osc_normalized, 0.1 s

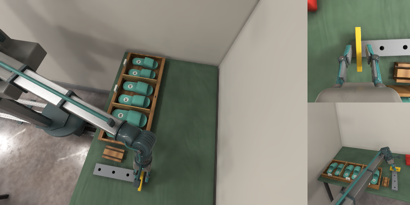R 902 -370 55, 0 -52 -86, -100 -1 0, 34. Base. Camera 952 -341 810, -8 41 -91, 98 19 0

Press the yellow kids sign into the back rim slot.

[0.000, 0.000, 0.000, 0.000, 0.000, 0.000, 0.28, 0.000, 0.000, 0.000]
